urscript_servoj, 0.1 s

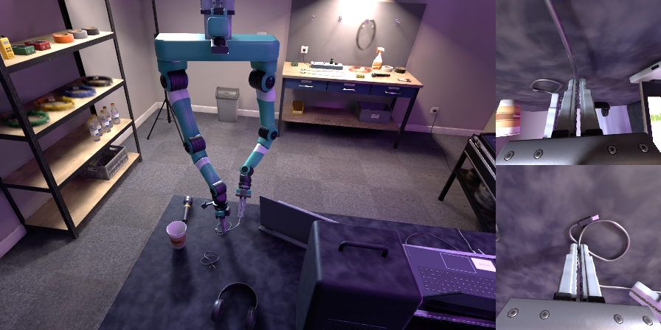R joints -34 20 39 0 -50 -40, 300 0 27, 13 9 -99, -95 29 -10, 4. L joints -56 -19 65 104 28 -74, 209 91 33, 69 -19 -70, 27 96 -1, 4. Torso joints 443. Base. Camera 1301 -33 1097, -82 11 -56, 12 99 3
servoj([-0.5850, 0.3531, 0.6779, 0.0027, -0.8697, -0.7012]) # right
rq_move(243) # right
servoj([-0.9726, -0.3382, 1.1283, 1.8073, 0.4928, -1.3000]) # left
rq_move(243) # left
set_torso([0.443])
set_base([0.000, 0.000, 0.0000])

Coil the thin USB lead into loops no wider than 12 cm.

servoj([-0.5838, 0.3528, 0.6782, 0.0048, -0.8691, -0.0757]) # right
rq_move(255) # right
servoj([-0.7559, -0.2798, 1.0807, 1.7172, 0.3529, -1.3698]) # left
rq_move(255) # left
